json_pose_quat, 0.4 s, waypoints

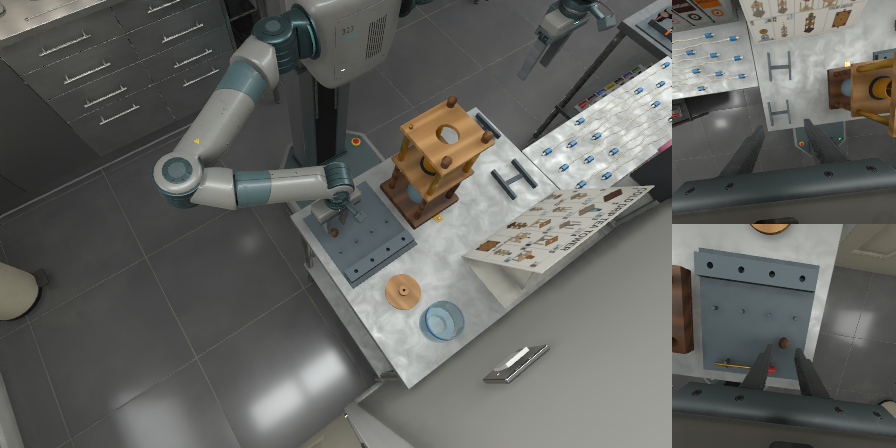R 460 -312 886, 0 0 -100, 0 -100 0, 40. L 472 309 1165, 0 0 -100, 0 -100 0, 73. Base. Camera 805 -566 1901, -31 23 -92, 56 83 2
{"right": {"position": [0.460, -0.312, 0.886], "rotation": [0.001, 1.000, 0.001, -0.001], "gripper": 0.040}, "left": {"position": [0.472, 0.309, 1.165], "rotation": [0.001, -1.000, 0.000, 0.001], "gripper": 0.073}, "base": [0.000, 0.000, 0.000]}

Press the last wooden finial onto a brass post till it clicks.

{"right": {"position": [0.460, -0.313, 0.875], "rotation": [0.003, 1.000, 0.001, 0.000], "gripper": 0.041}, "left": {"rotation": [0.000, -1.000, -0.001, 0.001]}}
